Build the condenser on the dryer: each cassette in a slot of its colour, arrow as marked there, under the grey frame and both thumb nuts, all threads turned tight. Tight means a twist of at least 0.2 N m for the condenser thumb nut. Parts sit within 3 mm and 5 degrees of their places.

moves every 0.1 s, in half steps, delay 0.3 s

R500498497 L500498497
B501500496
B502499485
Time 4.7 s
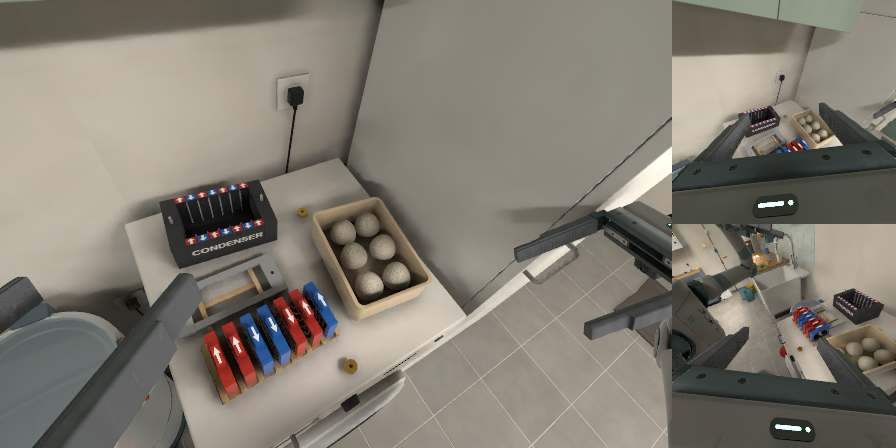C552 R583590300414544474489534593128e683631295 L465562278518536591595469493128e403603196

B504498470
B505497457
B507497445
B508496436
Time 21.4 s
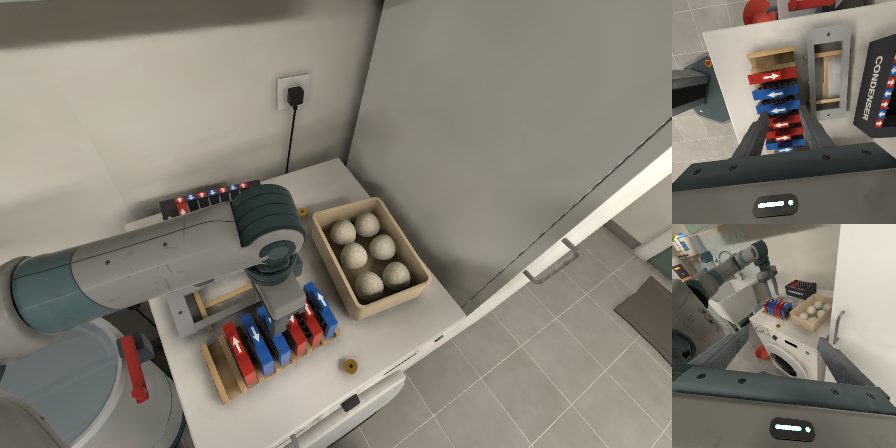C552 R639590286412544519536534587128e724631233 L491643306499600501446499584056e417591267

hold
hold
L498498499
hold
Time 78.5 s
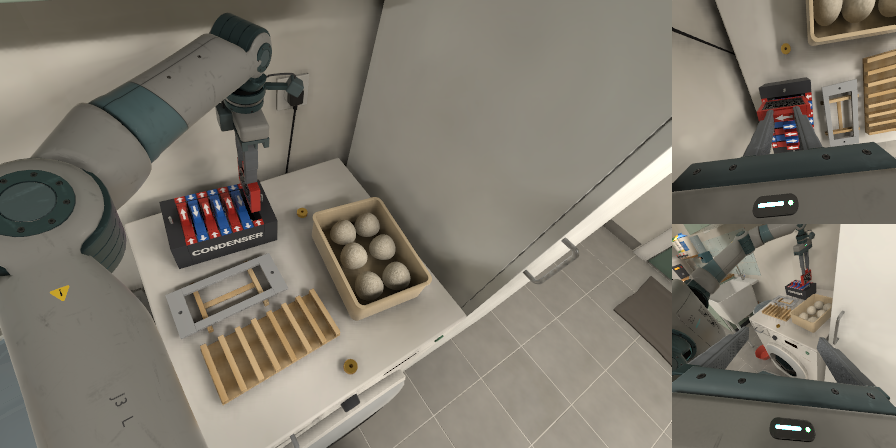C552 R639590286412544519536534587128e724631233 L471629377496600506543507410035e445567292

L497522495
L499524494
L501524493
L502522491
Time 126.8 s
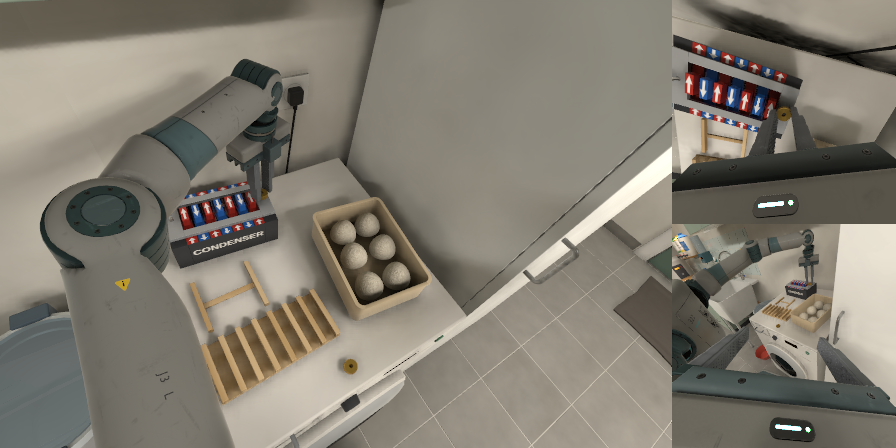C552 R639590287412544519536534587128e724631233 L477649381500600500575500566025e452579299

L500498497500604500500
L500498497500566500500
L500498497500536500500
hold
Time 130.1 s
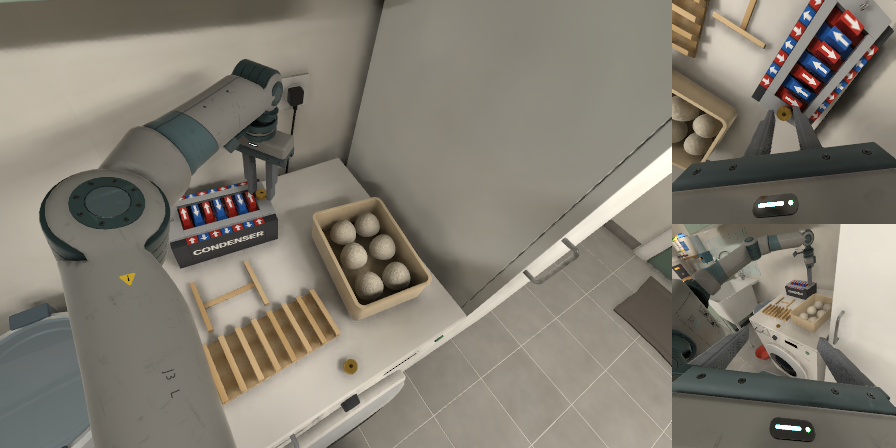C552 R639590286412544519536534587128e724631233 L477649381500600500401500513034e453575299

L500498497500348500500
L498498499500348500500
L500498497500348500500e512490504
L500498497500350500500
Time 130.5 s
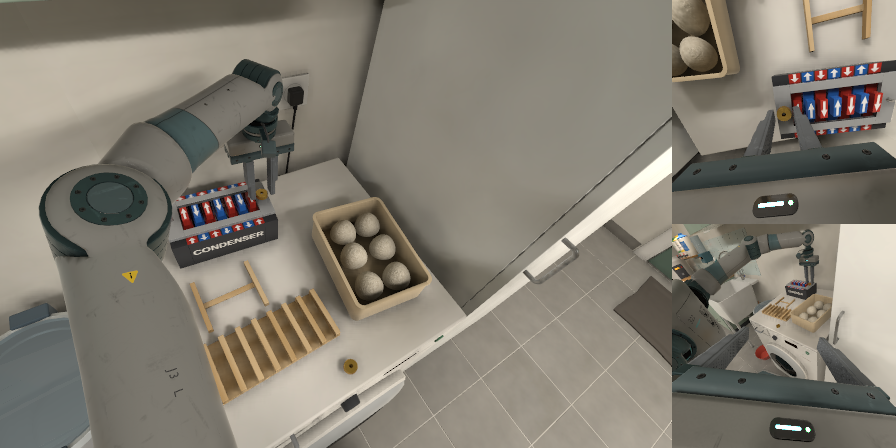C552 R639590286412544519536535587128e724631233 L477649381500600500417500444034e453574299

L500498497500350500500e513488506
L500498497500350500500
L497498497500352500500e512486502
L497498497500372500500
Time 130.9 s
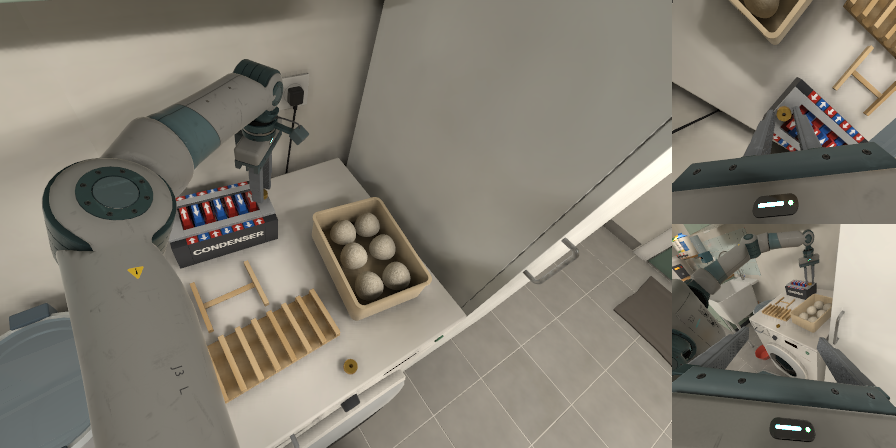C552 R639590287412544519536534587128e724631233 L477649381500600500486500401034e454572299

L497498497500398500500
L498498496500434500500
hold
hold
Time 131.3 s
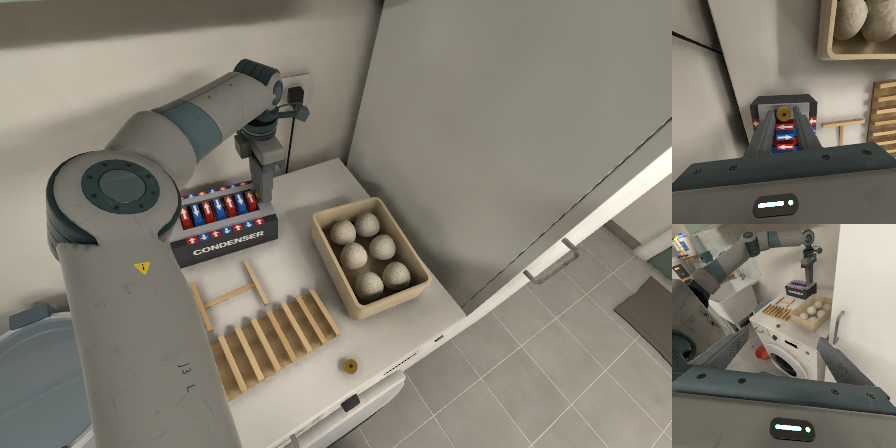C552 R639590286412544519536534587128e724631233 L477648381500600500567499425034e456569299

L500500497500496500478
hold
hold
hold
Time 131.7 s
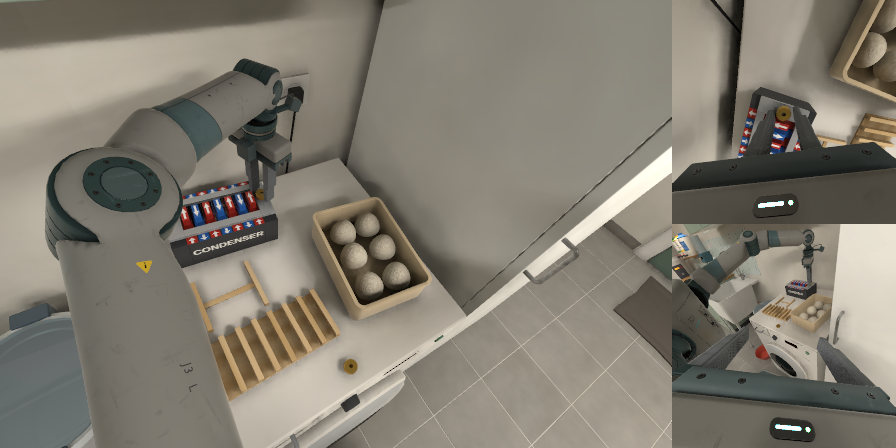C552 R639590286412544519536534587128e724631233 L477648381500600499581499441034e456569299

L500500497501502498500
L500500497501514498500
L498500499501534498500
L498500499500570500500e505510504
L498500499500606500500
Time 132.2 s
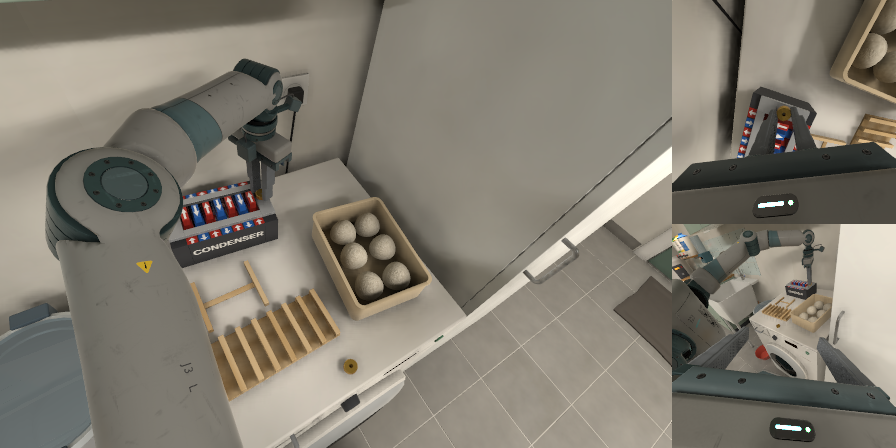C552 R639590286412544519536534587128e724631233 L477648381500600500581500441025e455569299

L500500497500632500500
L500500497501644498500e497516503
L500500497501650498500
L500500497501650498500
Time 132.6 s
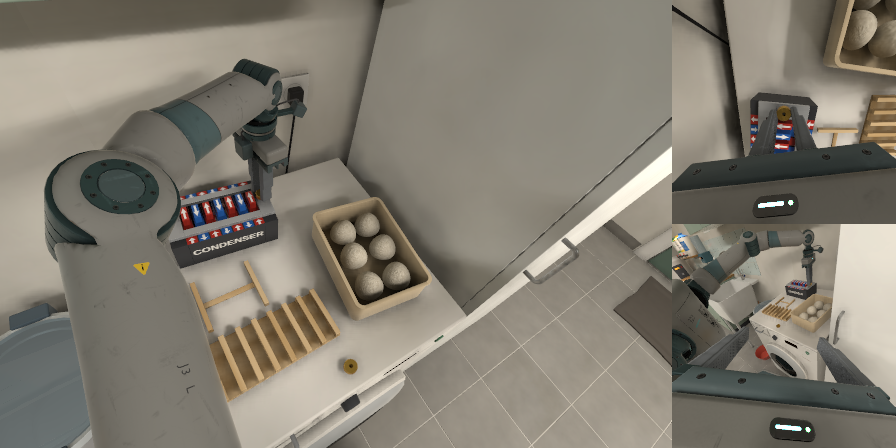C552 R639590286412544519536534587128e724631233 L477649381500600500559500419025e455570299

L500498497501652498500e499514502
L500498497501652498500
L500500497501652498500
L500498497501650498500e501516506
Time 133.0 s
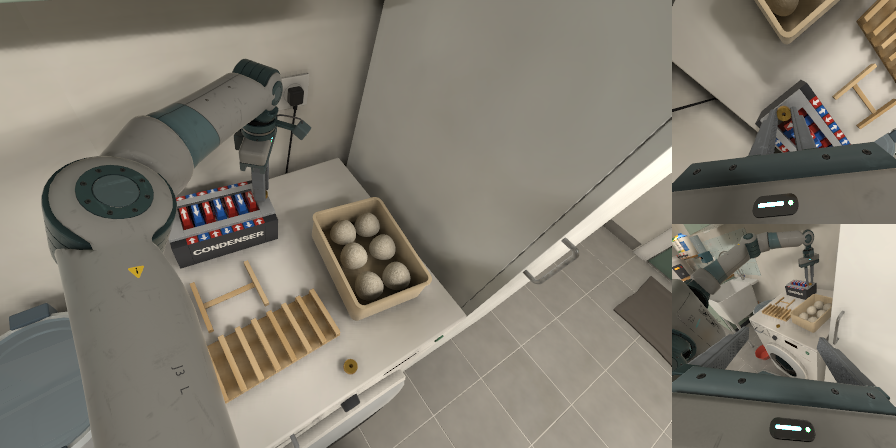C552 R639590287412544519536534587128e724631233 L477649381500600500483500401025e454572299

L500498497501650498500
L500498497501650498500
L500498497501652498500e501516506
L500498497498652499500
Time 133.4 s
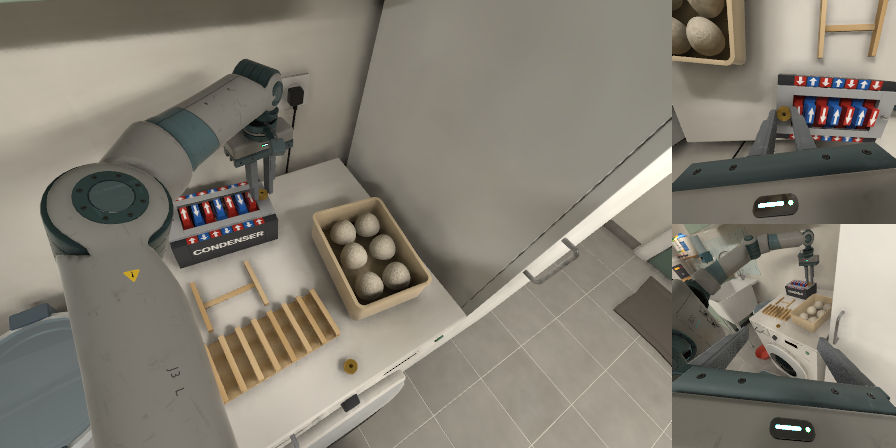C552 R639590286412544519536535587128e724631233 L477649381500600500416500446025e453574299

L500498497498652499500e508512506
L500498497498650499500
L500498497500650497500
L500498497500650497500e503510503
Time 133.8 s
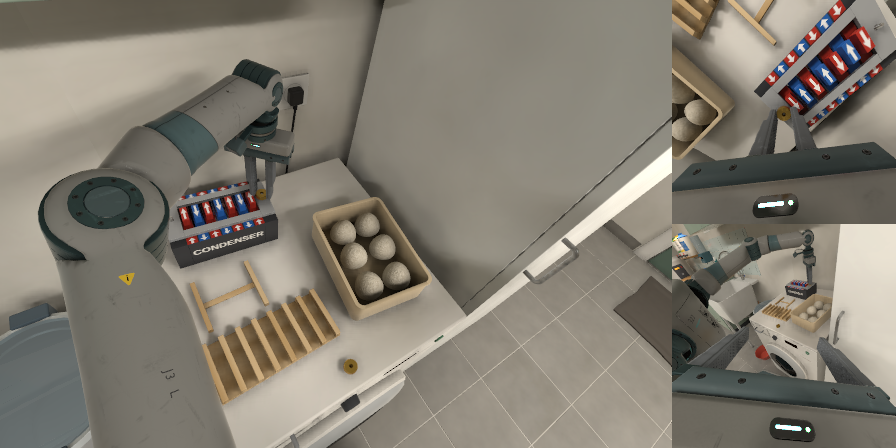C552 R639590286412544519536534587128e724631233 L477649381500600500403500526025e452576299

L498498496500652497500
L497498497500652500500
L498498499500652500500e508510506
L498498499500646500500
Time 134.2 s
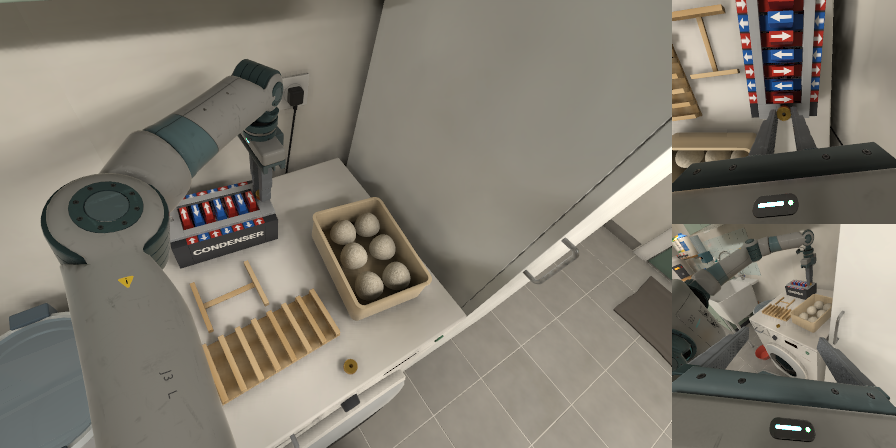C552 R639590286412544519536534587128e724631233 L477649381500600500463500593025e452578299

L498498499500618500500
L498498499500586500500
L498498499500550500500
hold
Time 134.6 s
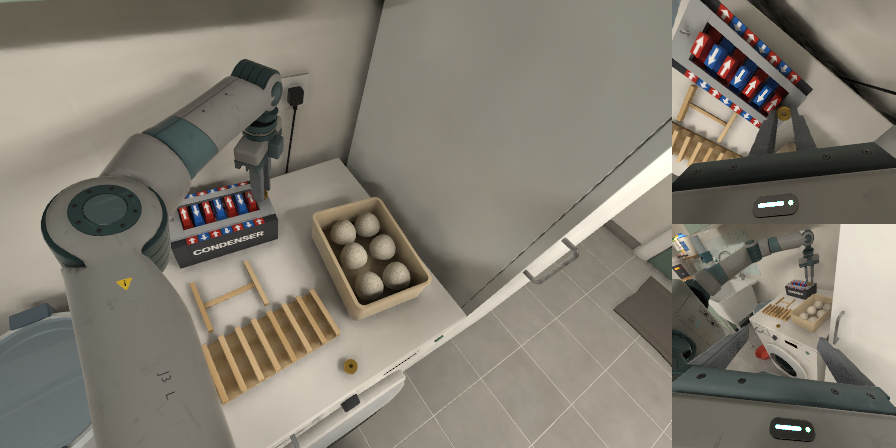C552 R639590286412544519536534587128e724631233 L477649381500600500543500590025e452579299

hold
hold
hold
hold
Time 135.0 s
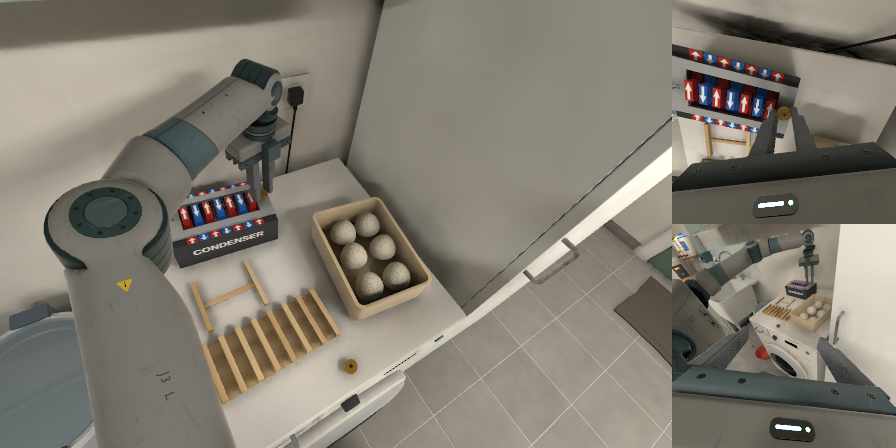C552 R639590286412544519536534587128e724631233 L477649381500600499566500575025e452580299

L498498499502530501500
L498498499503556500500e502498501
L498498499501556498500
hold
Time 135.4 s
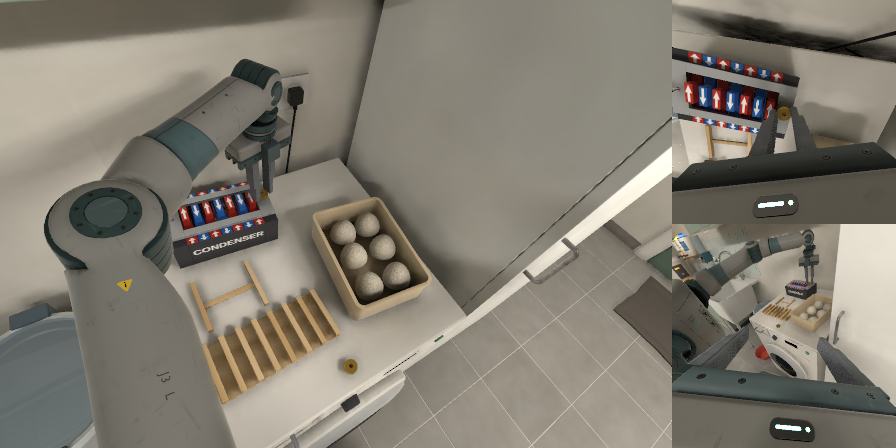C552 R639590286412544519536534587128e724631233 L477649381500600499569500572025e452580299

hold
hold
hold
hold
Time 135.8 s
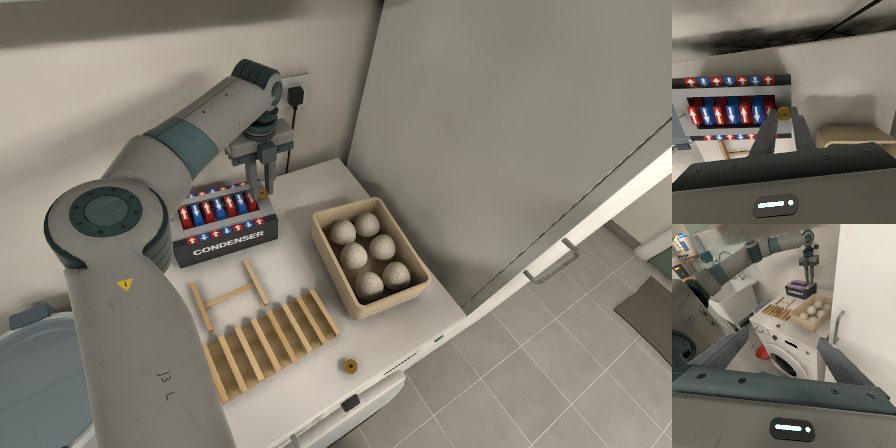C552 R639590286412544519536534587128e724631233 L477649381500600499584500554025e452579299

L498498499503532500500
L498498499503558500500
L498498499501556498500
hold
hold
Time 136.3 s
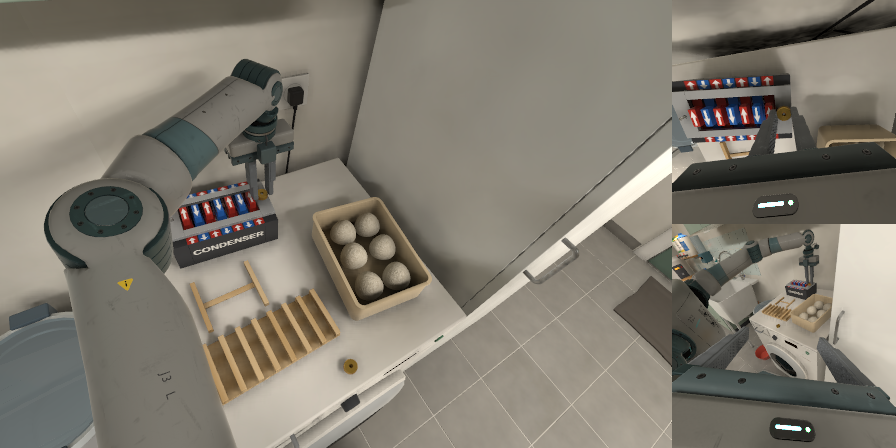C552 R639590286412544519536534587128e724631233 L477649381500600500589500546025e452580299

hold
hold
hold
L498498499501532498500
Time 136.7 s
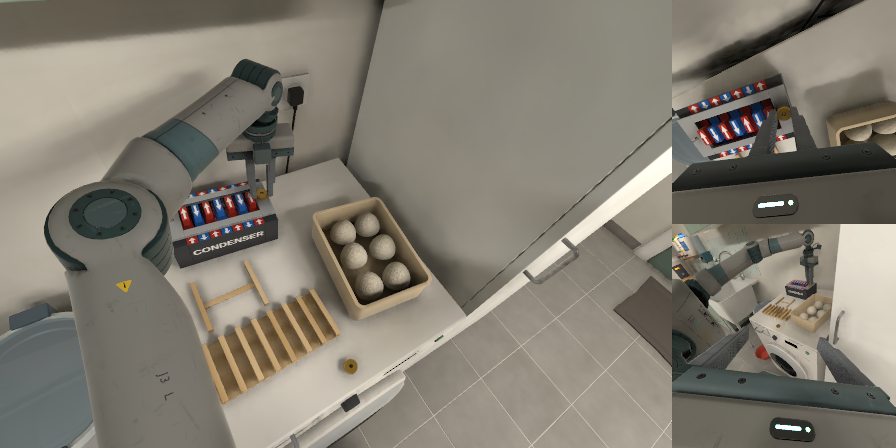C552 R639590286412544519536534587128e724631233 L477649381500600499596500528025e452580299

L498498499501558498500
L498498499501556498500
hold
hold
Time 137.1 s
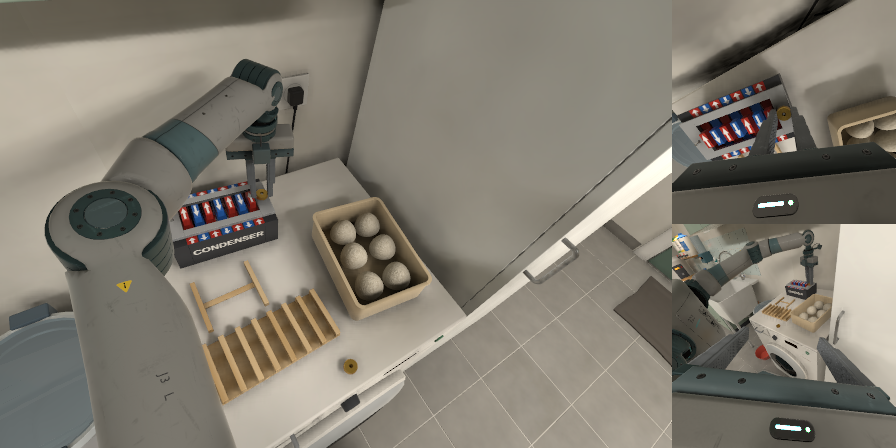C552 R639590286412544519536534587128e724631233 L477649381500600499598500520025e452580299

hold
hold
hold
L500498497500500500510
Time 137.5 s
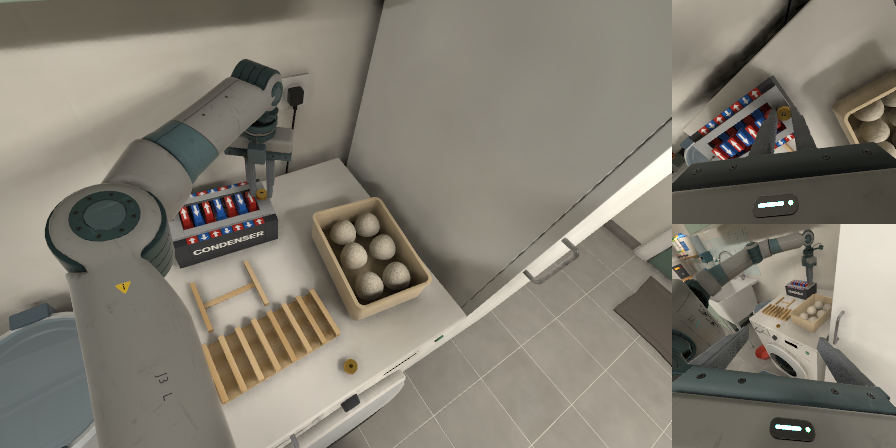C552 R639590286412544519536534587128e724631233 L477649381500600500600500500025e452581299

L500498497500500500509
hold
hold
L498500496501498498500
L497500497501482498500e503498503
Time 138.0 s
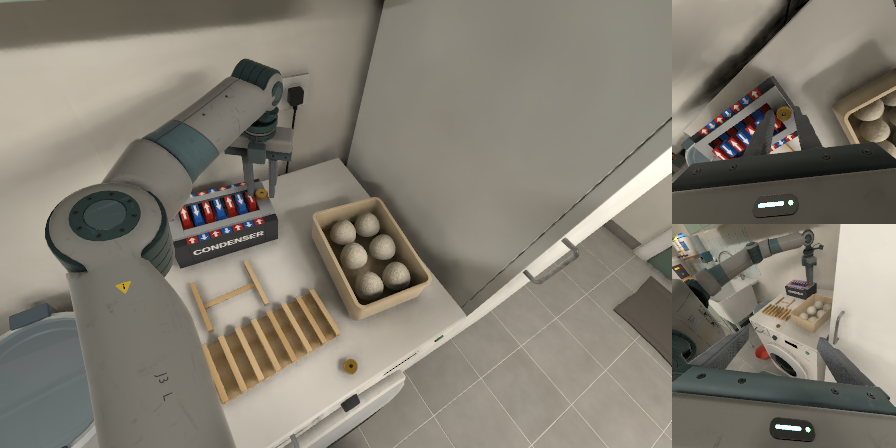C552 R639590286412544519536534587128e724631233 L477649381500600500600500500035e452581299

L497498497500460500500
L498498499500422500500
L500498497500388500500e507492503
L500498497500366500500
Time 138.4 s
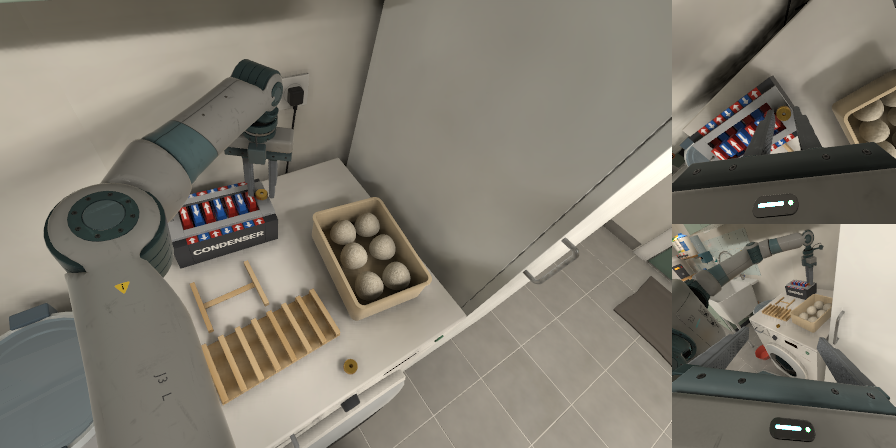C552 R639590286412544519536534587128e724631233 L477649381500600500600500505034e451581299

L500498497500360500500
L500498497500380500500
L498498499500408500500e507496503
L497498497500444500500
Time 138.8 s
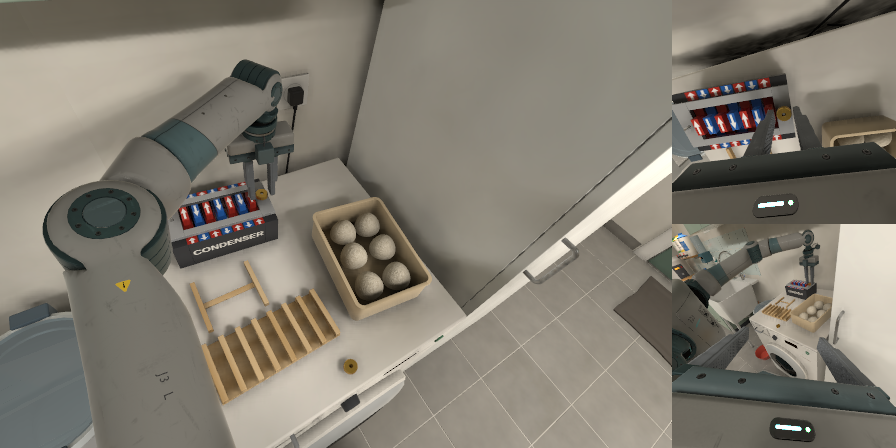C552 R639590287412544519536534587128e724631233 L477649381500600500586500551034e452580299

hold
L498498496500488500500
L500500497500496500478
hold
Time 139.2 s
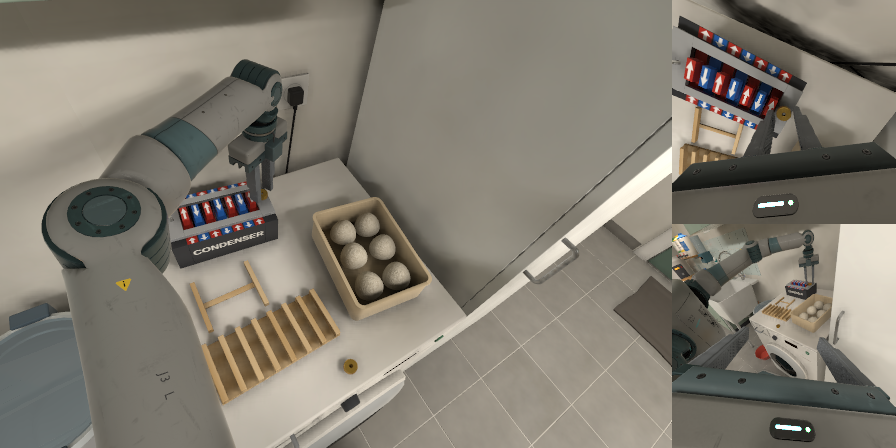C552 R639590287412544519536535587128e724631233 L477649381500600500545500589034e452579299

hold
hold
L500498497500506500500
L500498497500532500500
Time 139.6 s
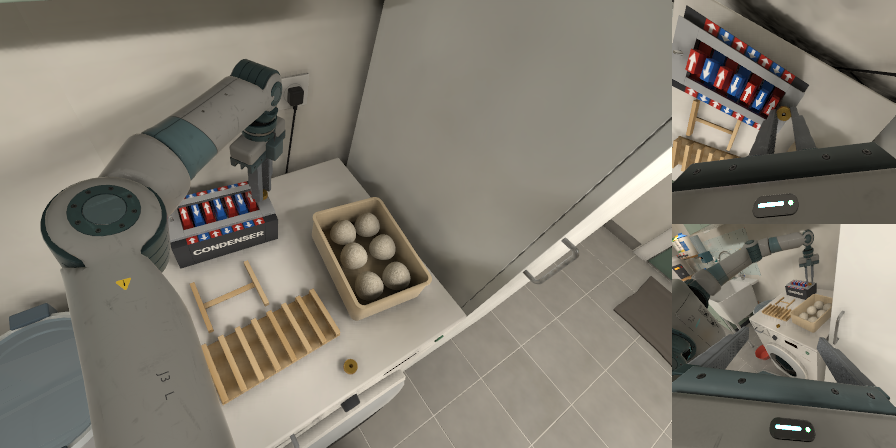C552 R639590286412544519536534587128e724631233 L477649381500600500540500592025e452579299

L500498497500556500500
L500498497500554500500
hold
hold
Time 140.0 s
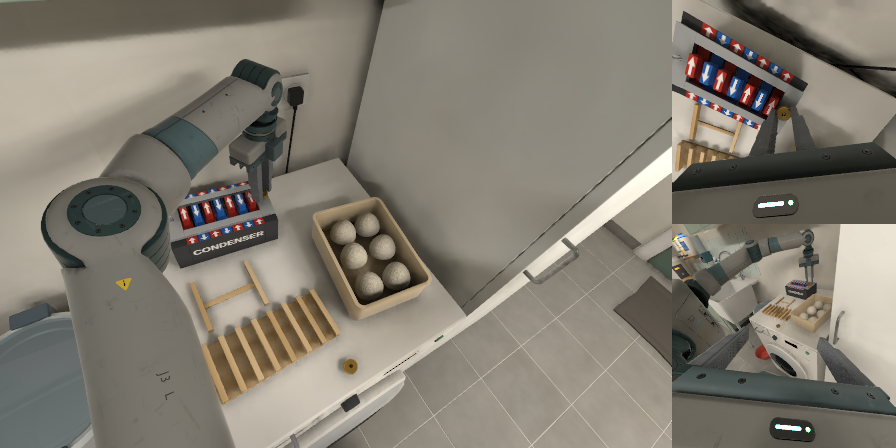C552 R639590286412544519536534587128e724631233 L477649381500600500548500588024e452579299

hold
hold
hold
L498498499500532500500
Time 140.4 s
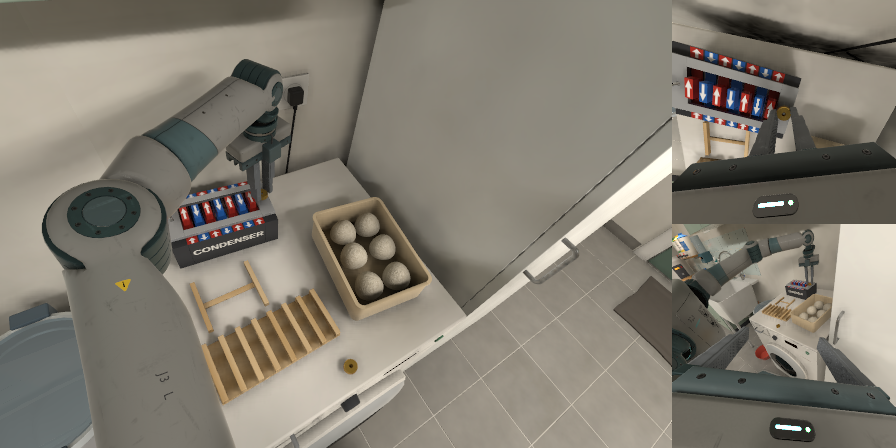C552 R639590286412544519536534587128e724631233 L477649381500600500564500577024e452580299

L498498499500558500500e507502503
L498498499501556498500
hold
hold
hold
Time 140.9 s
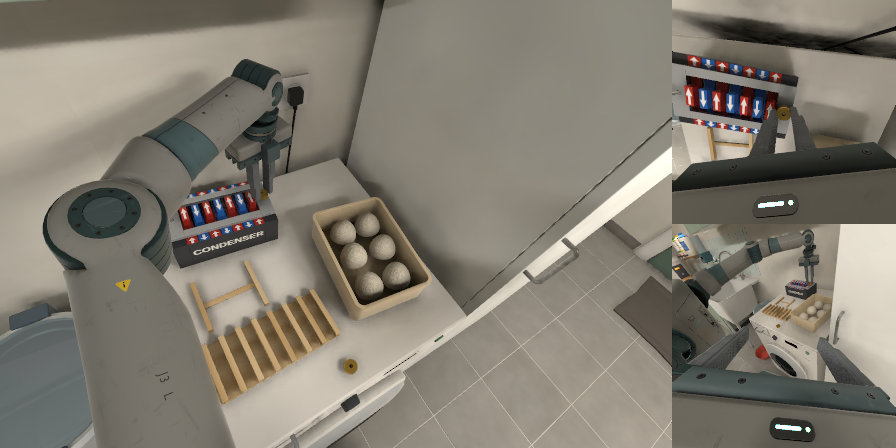C552 R639590286412544519536534587128e724631233 L477649381500600500573500568024e452580299

L498498499500502500500
hold
hold
hold
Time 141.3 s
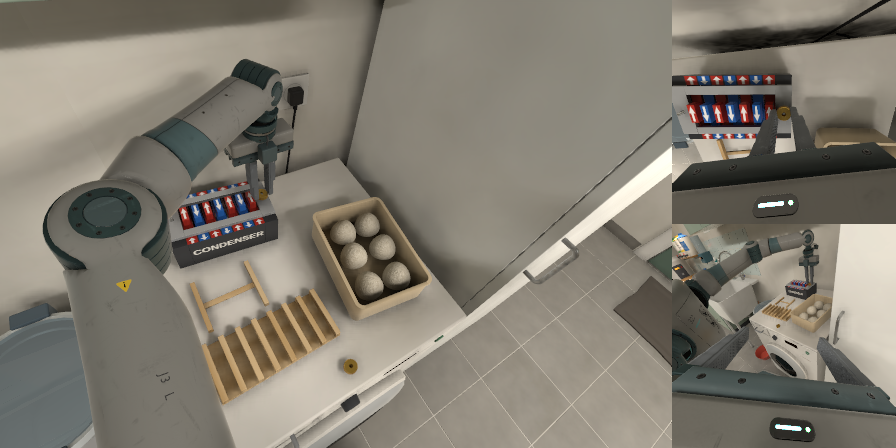C552 R639590286412544519536534587128e724631233 L477649381500600500582500557024e452580299

L498498499500532500500
L498498499500558500500
L498498499500556500500
hold
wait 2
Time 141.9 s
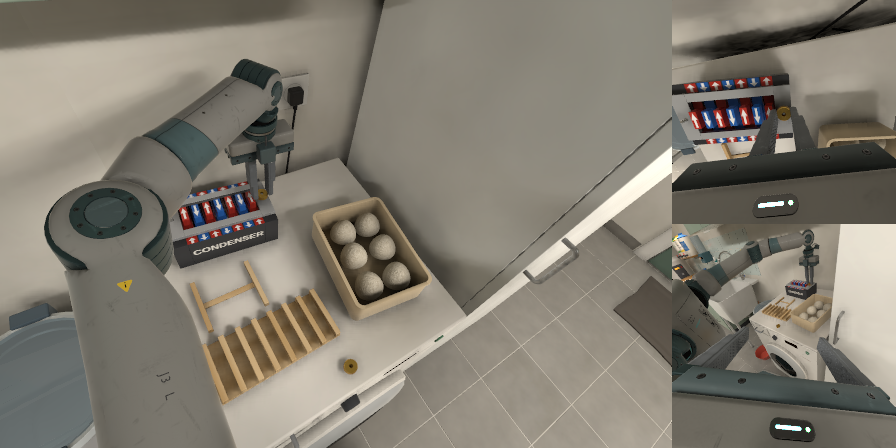C552 R639590286412544519536534587128e724631233 L477649381500600499589500546024e452580299

hold
hold
L500498497501520498500
L500498497501534498500e503498503
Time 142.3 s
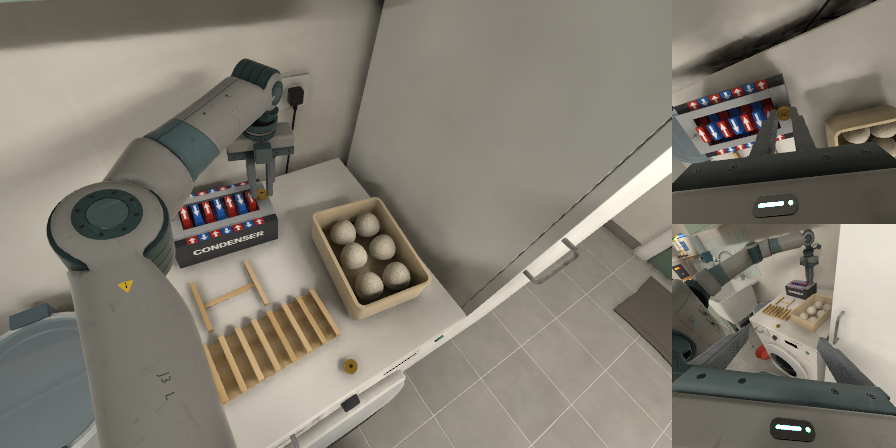C552 R639590286412544519536534587128e724631233 L477649381500600499595500532024e452581299

L500498497501534498500
hold
hold
hold
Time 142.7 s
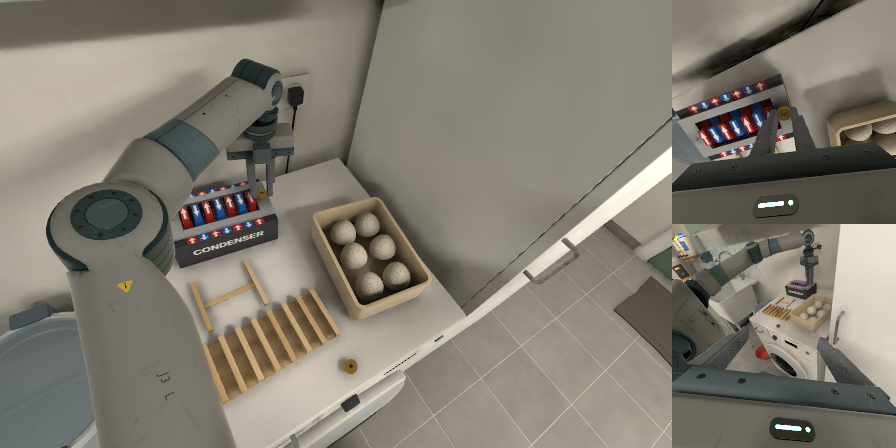C552 R639590286412544519536535587128e724631233 L477649381500600499597500526024e452581299

hold
hold
L500498497500504500520
hold
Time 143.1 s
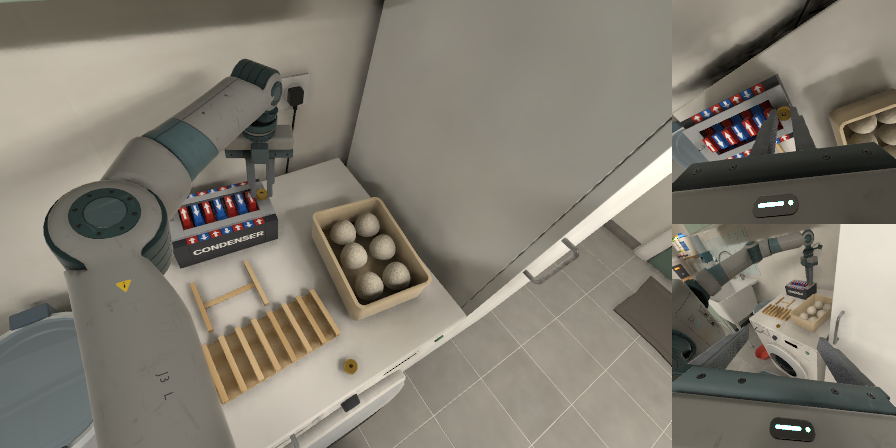C552 R639590286412544519536534587128e724631233 L477649381500600500598500517024e452580299

hold
L497500497
hold
hold
hold
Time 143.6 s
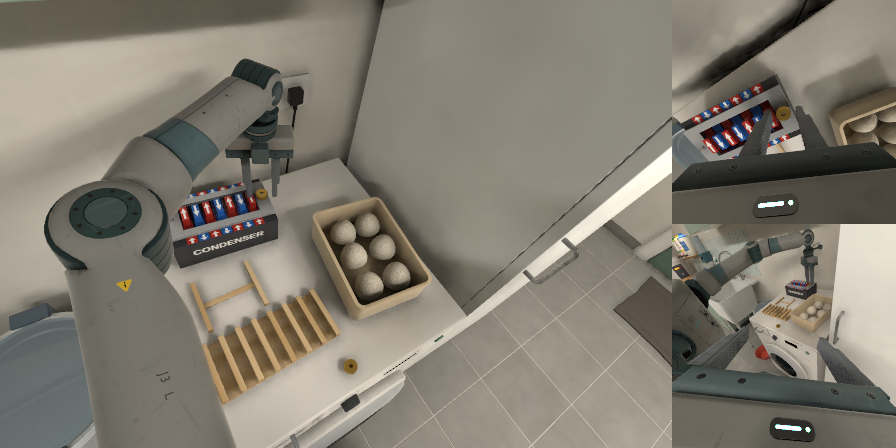C552 R639590286412544519536534587128e724631233 L477649381500600500599500516044e452580299

hold
L500478497
L501460496500498500500
L506458487500494500500
L513472474500488500500
